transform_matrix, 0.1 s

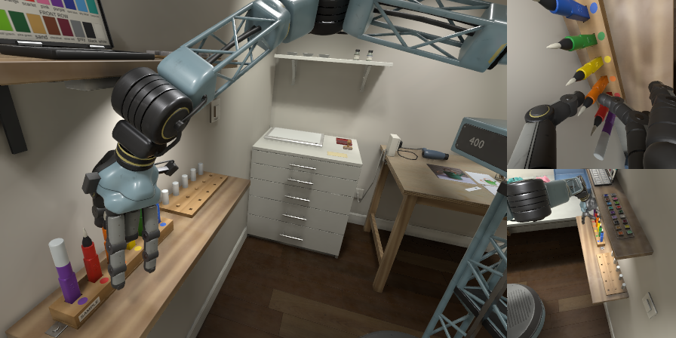R 902 43 118, 44 -13 -89, -68 60 -42, 22, tips 0 -24 176, 30 105 172, 0 21 178, -30 107 171. Base. Camera 643 451 443, -3 -91 -41, -100 0 7
matrix: -0.584 -0.684 0.438 0.902 -0.793 0.595 -0.128 0.043 -0.174 -0.422 -0.890 0.118; gripper: 0.022; thumb: 0.000 -0.024 0.176; index: 0.030 0.105 0.172; middle: 0.000 0.021 0.178; ring: -0.030 0.107 0.171
base: 0.000 0.000 0.000

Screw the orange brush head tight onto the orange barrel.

matrix: -0.272 -0.857 0.437 0.902 -0.962 0.240 -0.129 0.042 0.006 -0.456 -0.890 0.117; gripper: 0.026; thumb: 0.000 -0.026 0.176; middle: 0.000 0.022 0.177; ring: -0.030 0.108 0.171
